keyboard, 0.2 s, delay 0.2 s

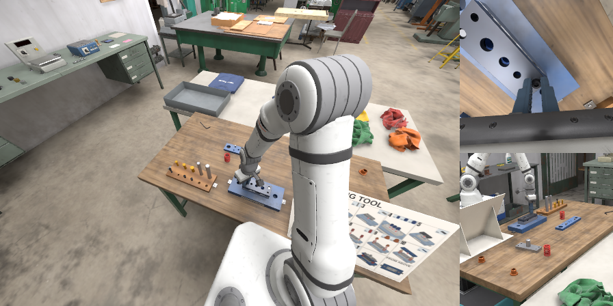R 78 684 352, 0 100 -1, -85 -1 -53, 12. Base. Camera 766, 0 78 62, 100 0 0

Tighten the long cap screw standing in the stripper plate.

> q6 z9
